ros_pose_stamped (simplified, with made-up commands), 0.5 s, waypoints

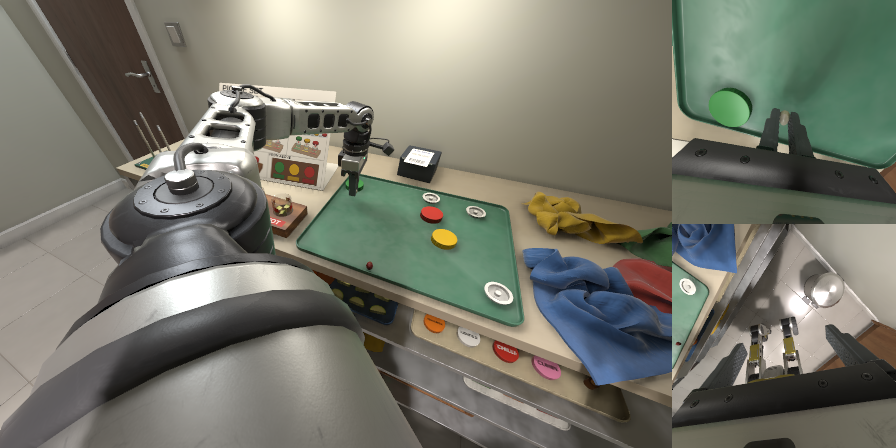R 372 -156 315, 0 0 -100, 0 -100 0, 110. L 401 578 46, 0 0 -100, -72 -69 -1, 14. Base. Head 63 42. Camera 79 74 439, 34 66 -67, 89 -46 0
right_pose: {position: {x: 0.3725, y: -0.1559, z: 0.3153}, orientation: {x: 1.000, y: 0.000, z: 0.000, w: 0.000}}
right_gripper: {position: 0.1100}
left_pose: {position: {x: 0.4006, y: 0.5784, z: 0.0463}, orientation: {x: -0.921, y: 0.391, z: -0.001, w: 0.002}}
left_gripper: {position: 0.0135}
base: {forward: 0.0000, left: 0.0000, turn_left: 0.000}
head: {pan: 1.091, tilt: 0.728}

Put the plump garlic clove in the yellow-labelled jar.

right_pose: {position: {x: 0.3721, y: -0.1558, z: 0.3155}, orientation: {x: 1.000, y: 0.000, z: 0.000, w: 0.000}}
left_pose: {position: {x: 0.2275, y: 0.6306, z: 0.0988}, orientation: {x: -0.907, y: 0.422, z: 0.001, w: -0.002}}
left_gripper: {position: 0.0098}
base: {forward: -0.0002, left: 0.0001, turn_left: 0.000}
head: {pan: 1.089, tilt: 0.727}
